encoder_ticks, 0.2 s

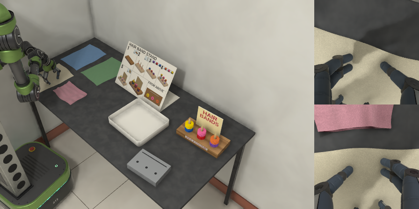R joints -43 0 97 -31 -74 -125, 424 29 806, -3 0 -100, -99 16 3, 55, tips 0 -37 146, 12 36 147, -12 36 147. L joints -12 -11 108 -9 -60 -166, 449 155 804, -3 0 -100, 100 0 -3, 55, tips 0 37 146, 12 -36 147, -12 -36 146. Torso joints 658. Base. Camera -586 -1556 2214, 59 42 -69, 58 -82 0
1558,2046,3157,1697,1209,621,55,0,-37,146,12,36,147,-12,36,147,1908,1925,3276,1949,1368,159,55,0,37,146,12,-36,147,-12,-36,146,658,0,0,2048

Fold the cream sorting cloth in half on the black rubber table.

1557,2046,3137,1694,1227,633,56,0,-37,146,12,36,147,-12,36,147,1908,1925,3258,1947,1386,163,56,0,37,146,12,-36,147,-12,-36,146,658,0,0,2048
